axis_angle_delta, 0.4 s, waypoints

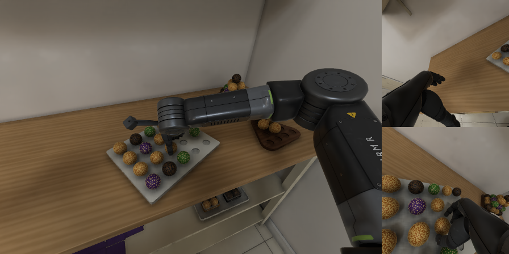R 538 -62 43, 0 0 -100, 99 -13 0, 32, tips 15 14 125, 15 78 125, 6 43 74, -10 40 66, -21 39 59. L 318 283 242, 0 0 -100, -88 -48 0, 96, tips 15 12 123, 21 -106 124, 4 -106 125, -13 -107 122, -28 -104 102. Base. Head -15 33. Camera 140 -21 451, 74 -21 -63, -25 -97 3

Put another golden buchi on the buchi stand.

right position: 0.0 0.0 -0.8; rotation: 0.00 -0.88 0.47 0.1; gripper: 2.4; thumb: 0.0 0.4 0.0; index: 0.0 -0.7 0.0; middle: 0.0 0.0 0.0; little: 0.0 0.0 0.0
left position: 0.0 0.0 0.0; rotation: 0.71 -0.70 0.07 0.1
base: 0.0 0.0 0.0
head: -0.1 0.0
